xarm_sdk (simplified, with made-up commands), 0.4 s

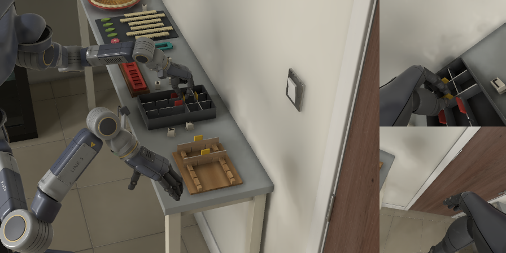R 517 -238 245, 0 0 -100, 100 0 0, 96, tips 15 -12 123, 21 106 124, 4 106 125, -13 107 122, -28 104 102. L 517 418 71, 8 4 -100, -90 -42 -9, 0, tips 14 -41 124, 24 -55 126, 7 -56 125, -10 -41 59, -20 -37 57. Base. Camera 705 -1378 1350, -7 78 -62, 99 10 1
right.set_servo_cartesian([516.8, -237.9, 245.5, -179.9, 0.0, 90.0])
right.set_gripper_position(850)
right.move_thumb(14.9, -12.0, 123.1)
right.move_index(21.1, 105.6, 124.2)
right.move_middle(3.9, 106.3, 125.3)
right.move_ring(-12.5, 106.7, 121.6)
right.move_little(-28.1, 104.4, 102.2)
left.set_servo_cartesian([516.7, 418.1, 70.6, -174.9, 0.4, -65.1])
left.set_gripper_position(0)
left.move_thumb(14.1, -40.8, 124.4)
left.move_index(23.7, -55.0, 125.6)
left.move_middle(6.6, -55.5, 125.4)
left.move_ring(-9.5, -40.8, 58.8)
left.move_little(-19.6, -36.5, 57.0)
base.move(0.0, 0.0, 0.0)

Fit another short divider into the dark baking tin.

right.set_servo_cartesian([516.7, -238.3, 245.4, -179.9, 0.0, 90.0])
left.set_servo_cartesian([516.5, 418.3, 62.0, -174.8, 0.0, -65.1])
left.move_thumb(17.7, -64.6, 114.3)
left.move_index(21.3, -43.5, 120.8)
left.move_middle(5.7, -44.7, 119.8)
left.move_ring(-9.8, -40.1, 59.0)
left.move_little(-18.9, -36.5, 57.3)
base.move(0.0, 0.1, 0.0)
